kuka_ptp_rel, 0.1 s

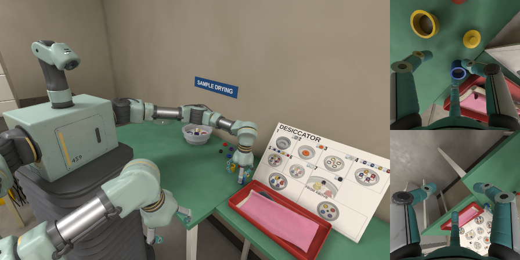R joints 86 30 -76 102 -113 97 132, 489 -30 136, -1 39 -92, -1 92 39, 80, tips 0 -48 147, 41 24 147, -42 24 147. L joints 79 48 -77 69 -136 112 28, 581 403 30, 0 1 -100, 71 70 1, 57, tips 0 23 147, 49 -28 147, -26 -15 150. Torso joints 345. Base. Camera 725 -332 616, -42 79 -44, 87 48 3

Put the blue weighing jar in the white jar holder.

R: GRIP(80.5)
L: GRIP(53.0)
L: SET_middle({middle_x 2.2, middle_y 0.7, middle_z 0.2})
